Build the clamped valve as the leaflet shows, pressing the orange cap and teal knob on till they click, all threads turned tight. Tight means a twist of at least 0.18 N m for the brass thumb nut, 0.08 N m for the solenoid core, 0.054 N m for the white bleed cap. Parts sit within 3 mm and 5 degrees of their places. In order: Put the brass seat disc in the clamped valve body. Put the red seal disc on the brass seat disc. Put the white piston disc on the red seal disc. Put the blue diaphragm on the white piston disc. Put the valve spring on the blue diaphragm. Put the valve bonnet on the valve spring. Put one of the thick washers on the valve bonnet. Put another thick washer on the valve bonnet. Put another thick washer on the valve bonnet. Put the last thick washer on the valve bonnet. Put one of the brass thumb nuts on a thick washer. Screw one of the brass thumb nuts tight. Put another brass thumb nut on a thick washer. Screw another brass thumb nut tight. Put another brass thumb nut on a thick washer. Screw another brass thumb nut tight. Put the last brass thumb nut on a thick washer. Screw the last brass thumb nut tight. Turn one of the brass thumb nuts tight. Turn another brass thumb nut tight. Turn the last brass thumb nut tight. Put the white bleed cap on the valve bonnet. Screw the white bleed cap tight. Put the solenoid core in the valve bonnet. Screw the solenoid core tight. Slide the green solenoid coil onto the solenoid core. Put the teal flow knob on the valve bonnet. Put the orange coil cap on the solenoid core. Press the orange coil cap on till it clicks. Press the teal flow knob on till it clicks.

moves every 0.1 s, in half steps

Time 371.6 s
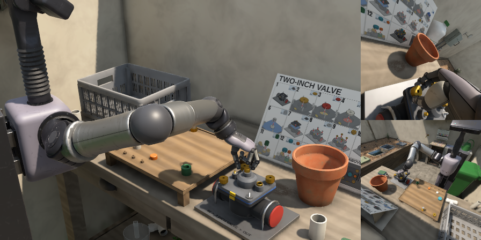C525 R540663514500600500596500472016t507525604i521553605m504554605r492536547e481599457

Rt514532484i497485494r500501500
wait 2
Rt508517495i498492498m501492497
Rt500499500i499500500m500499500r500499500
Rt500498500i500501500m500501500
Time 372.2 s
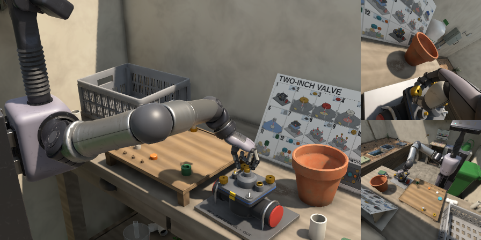C525 R540663514500600500596500471017t506525604i521554605m504555605r492536547e481599457

R498498500t500498500i500503500m499502500
Rt501497500i500504500m499504500
Rt502493500i500507500m500507500r500499502
Rt504494500i499506500m501504500r500499504
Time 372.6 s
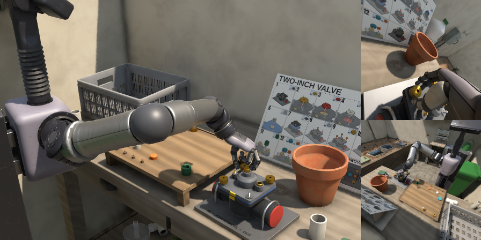C525 R540663514500600500595500470026t507520604i521558605m503559605r492535547e481599457

Rt505496500i499503500r500498505
Rm501500500r500499505
Rt503500501r500500504
R498494502m501501500r500500503
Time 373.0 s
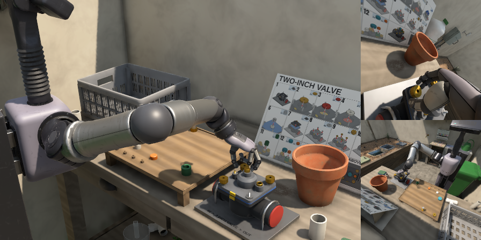C525 R540662514500600500595500470032t512516604i520562605m504561605r492534553e481599457

R498486502r500500502
R498474502
R498462502
R498446502
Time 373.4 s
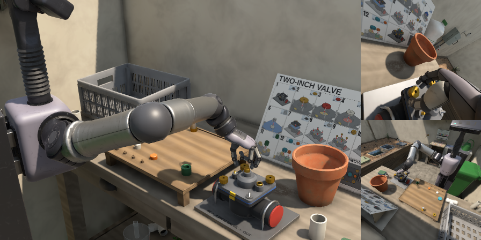C525 R540660514500600500595500470032t512517605i520562605m505562605r492534555e480598457

R498432502
R489426517498494500500
R475428549498480500500
R461442580498466500500
